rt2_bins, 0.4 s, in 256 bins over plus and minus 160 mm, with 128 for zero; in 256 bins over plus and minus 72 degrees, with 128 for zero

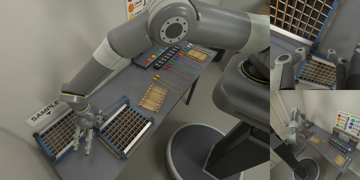R 559 466 888, 0 0 -100, -32 95 0, 32, tips 0 -29 176, 30 122 159, 0 26 178, -30 125 157. Base. Camera 165 565 1556, 43 -47 -77, -79 -61 -7

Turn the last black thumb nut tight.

0 128 127 128 128 128 214 201 128 128 128 128 128 128 128 128 128 128 128 128 128 128 128
